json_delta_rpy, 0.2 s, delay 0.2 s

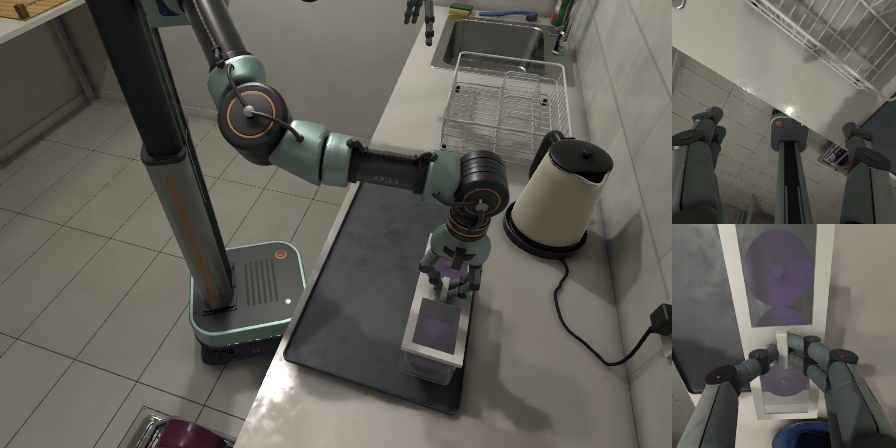R 424 -648 120, 0 0 -100, 86 -51 0, 7, tips 0 -13 146, 12 11 147, -12 10 147. L 619 88 259, 0 0 -100, 0 -100 0, 126, tips 0 75 145, 12 -74 147, -12 -74 147. Base. Camera 146 -1021 726, 14 67 -73, 98 -21 0

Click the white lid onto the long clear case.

{"right": {"position": {"x": 0.3, "y": 0.4, "z": -9.2}, "rotation": {"roll": 0.0, "pitch": -0.2, "yaw": 0.3}, "grip": 0.00}}
